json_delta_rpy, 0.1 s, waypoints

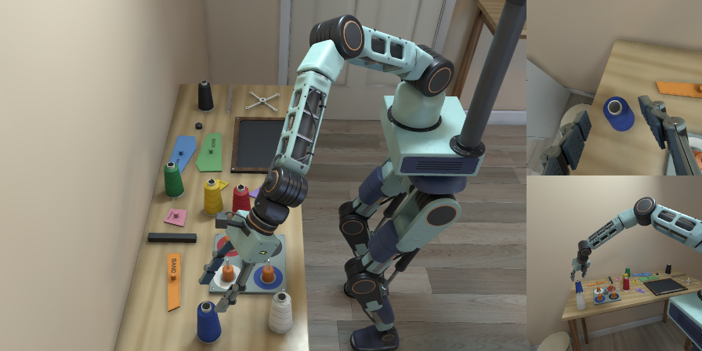R 549 546 151, 51 29 -81, 50 -87 0, 68. Base. Camera 446 1174 1057, 1 -74 -67, -100 -1 1

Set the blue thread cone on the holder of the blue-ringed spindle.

{"arm": {"position": {"x": 9.6, "y": 6.4, "z": -34.2}, "rotation": {"roll": 0.1, "pitch": -0.3, "yaw": -0.2}}, "base": {"forward": 0.0, "left": 0.6, "turn_left": 0.0}}
